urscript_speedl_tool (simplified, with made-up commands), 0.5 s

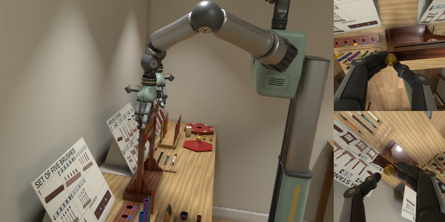R -27 372 1558, 1 100 -1, 58 -1 -81, 36, tips 0 -27 145, 23 26 147, 0 26 147, -23 102 130. L -50 390 1316, -1 100 0, 33 0 94, 11, tips 0 17 145, 23 -12 146, 0 -11 146, -23 -78 145. Base. Camera 743, 2 25 97, 100 -9 0

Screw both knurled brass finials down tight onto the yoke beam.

right: speedl(in_tool([0.000, 0.001, -0.025, 0.00, 0.00, 0.00]), a=5)
right: rq_move(183)
right: set_thumb([0.000, 0.000, 0.000])
right: set_index([0.000, 0.000, 0.000])
right: set_middle([0.000, 0.000, 0.000])
right: set_ring([0.000, 0.000, 0.000])
left: speedl(in_tool([0.000, 0.000, 0.000, 0.00, 0.00, 0.00]), a=5)
left: rq_move(254)
left: set_thumb([0.000, 0.000, 0.000])
left: set_index([0.000, 0.000, 0.000])
left: set_middle([0.000, 0.000, 0.000])
left: set_ring([0.000, 0.000, 0.000])
set_base([0.000, 0.000, 0.000])
